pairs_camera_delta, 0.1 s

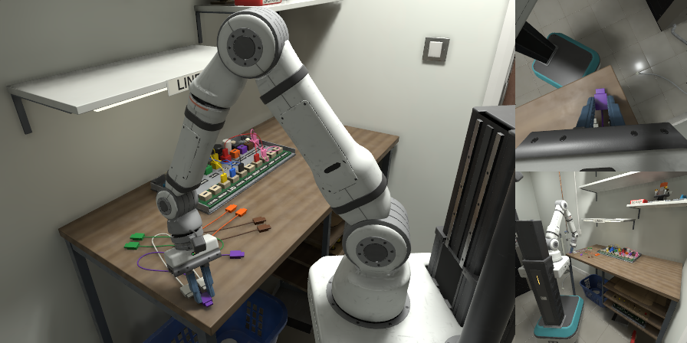R -120 274 832, 23 96 18, -83 29 -48, 21. Base. Camera 651, -4 -88 -47

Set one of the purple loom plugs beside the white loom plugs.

position x=+10 y=-3 z=+10 rotation rx=+0.1 ry=+2.7 rz=+1.4 grip=-21 | base forward=+0 left=+0 turn_left=+0.0
